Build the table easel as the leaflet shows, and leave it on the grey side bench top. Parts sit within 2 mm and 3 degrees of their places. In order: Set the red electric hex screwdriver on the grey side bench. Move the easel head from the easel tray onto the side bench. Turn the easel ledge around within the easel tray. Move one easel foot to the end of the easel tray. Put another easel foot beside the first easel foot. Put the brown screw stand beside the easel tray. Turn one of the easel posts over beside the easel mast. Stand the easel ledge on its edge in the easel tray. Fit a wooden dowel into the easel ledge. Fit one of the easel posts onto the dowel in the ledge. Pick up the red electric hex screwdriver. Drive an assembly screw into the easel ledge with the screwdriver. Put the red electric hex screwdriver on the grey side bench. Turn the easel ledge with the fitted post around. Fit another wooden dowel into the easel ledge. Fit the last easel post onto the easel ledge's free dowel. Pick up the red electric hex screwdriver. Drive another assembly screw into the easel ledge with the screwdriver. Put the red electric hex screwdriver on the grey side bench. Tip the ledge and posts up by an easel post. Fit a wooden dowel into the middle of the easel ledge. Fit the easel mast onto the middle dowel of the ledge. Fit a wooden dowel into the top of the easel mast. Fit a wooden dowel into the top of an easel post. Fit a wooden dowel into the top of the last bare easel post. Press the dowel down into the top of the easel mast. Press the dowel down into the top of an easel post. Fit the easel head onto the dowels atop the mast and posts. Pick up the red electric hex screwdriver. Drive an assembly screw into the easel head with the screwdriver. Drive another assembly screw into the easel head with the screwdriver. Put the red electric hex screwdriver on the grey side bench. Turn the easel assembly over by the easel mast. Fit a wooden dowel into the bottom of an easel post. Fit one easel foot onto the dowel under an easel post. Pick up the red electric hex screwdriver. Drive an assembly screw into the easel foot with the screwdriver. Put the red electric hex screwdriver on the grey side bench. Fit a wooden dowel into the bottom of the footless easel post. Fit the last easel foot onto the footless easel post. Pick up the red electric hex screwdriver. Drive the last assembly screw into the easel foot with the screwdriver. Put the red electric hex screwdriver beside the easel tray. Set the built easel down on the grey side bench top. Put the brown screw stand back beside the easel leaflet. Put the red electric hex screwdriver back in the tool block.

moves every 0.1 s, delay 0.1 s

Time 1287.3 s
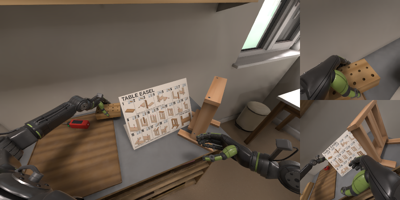C540 R546603304405529504510518598070t515505625i521589626m504590626r488590622l472591608e613604207 L434638393540591515519508402085t515504624i521402627m504405626r488405622l472399604e390590291 E522540

L524506511501498500500
L524505510
L524505510500499500500
L525506510t502453496i498518502l500499499
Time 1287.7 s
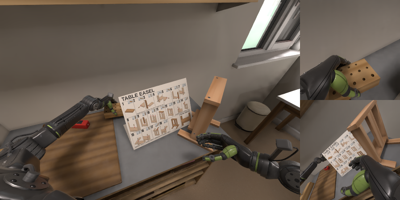C540 R546603304405529504510518598070t515505625i521589626m504590626r488590622l472591608e613604207 L444642399539590516521508403085t515504624i521402627m504405626r488405622l472399604e399598296 E522540

L524506510500499500500
L521504509
L516502506
L510500503
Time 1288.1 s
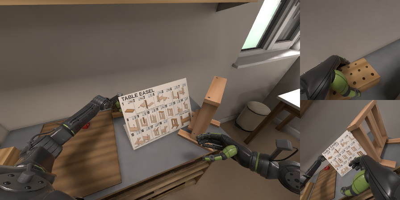C540 R546603304405529504510518598070t515505625i521589626m504590626r488590622l472591608e613604207 L453645403539590516522508403085t516503625i520402626m504404626r487405622l473400604e407602301 E522540

L506499501
L503498500
hold
hold
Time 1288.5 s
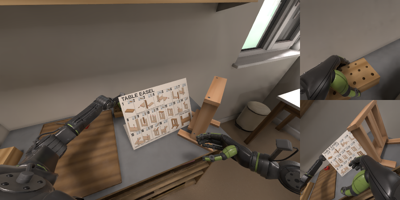C540 R546603304405529504510518598070t515505625i521589626m504590626r488590622l472591608e613604207 L455646404539590517522508403085t516503625i520402626m504404626r487405622l473400604e409603302 E522540

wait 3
L500497499t499453496i500518503m501514499l499498499
hold
hold
Lt500454496l499497499
